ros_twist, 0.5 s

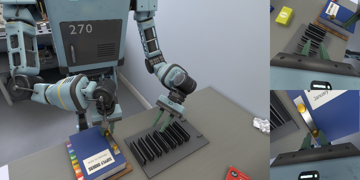R 402 -36 818, 0 0 -100, -8 -100 0, 27. L 476 160 848, 29 -65 -71, -92 -40 0, 30. Base. Camera 852 -145 1385, -71 35 -61, 39 92 7

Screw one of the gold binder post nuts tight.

right_twist: {linear: {x: -0.001, y: -0.003, z: -0.001}, angular: {x: 0.00, y: -0.01, z: 2.24}}
right_gripper: {position: 0.027}
left_twist: {linear: {x: 0.000, y: 0.000, z: 0.000}, angular: {x: 0.00, y: 0.00, z: 0.00}}
left_gripper: {position: 0.030}
cmd_vel: {linear: {x: 0.000, y: 0.000}, angular: {z: 0.000}}
